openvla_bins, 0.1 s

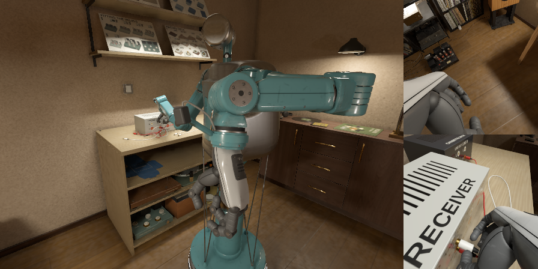R -311 -82 1546, -53 74 41, 72 13 68, 11, tips 18 28 106, 18 65 108, 6 43 74. L 1 149 361, -51 74 43, -57 -67 48, 13, tips 17 -27 106, 17 -66 108, 6 -44 74. Base. Camera 1276, 1 -96 -29

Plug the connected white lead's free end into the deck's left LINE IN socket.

132 121 122 128 128 128 30 128 128 128 128 128 128 128 128 128 128 128 128 128 128 128 34 128 128 128 128 128 128 128 128 128 128 128 128
